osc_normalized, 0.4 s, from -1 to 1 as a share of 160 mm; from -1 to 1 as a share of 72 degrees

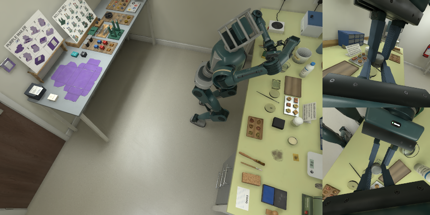R 400 85 1003, 1 0 -100, 54 84 1, 27. L 401 84 976, 43 -90 -6, -90 -43 0, 24. Base. Camera 8 -1113 2184, -24 41 -88, 93 36 -8

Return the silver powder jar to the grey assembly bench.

[0.000, 0.000, 0.000, 0.000, 0.000, 0.000, 1.00, 0.000, 0.000, 0.000, 0.000, 0.000, 0.000, 1.00, -0.181, -0.196, -0.056]
